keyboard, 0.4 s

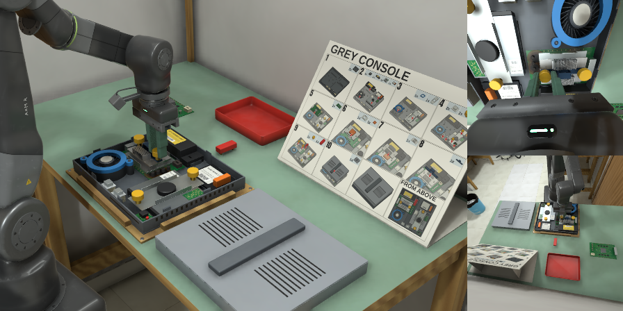R -170 679 1154, 0 100 0, -66 0 75, 23. Base. Camera 734, 0 52 86, 100 0 0

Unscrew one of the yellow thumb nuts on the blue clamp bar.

> q1 z15
